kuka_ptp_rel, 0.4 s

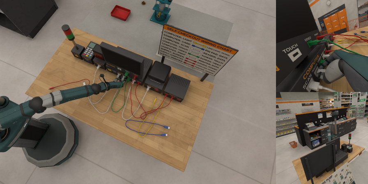R joints -51 77 37 -1 74, 601 712 893, -2 88 -47, 100 1 -3, 0, tips 12 38 123, 15 61 125, 7 45 62. Torso joints 570. Base. Camera 943 257 2088, -15 31 -94, 91 42 0

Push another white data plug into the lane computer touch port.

PTP_REL {A1 0.49, A2 -0.95, A3 1.78, A4 -0.87, A5 -0.14}
GRIP(1.6)
SET_thumb({thumb_x -7.2, thumb_y -36.3, thumb_z 18.6})
SET_index({index_x -8.0, index_y 40.3, index_z 22.1})
SET_base({forward 0.0, left 0.0, turn_left 0.09})
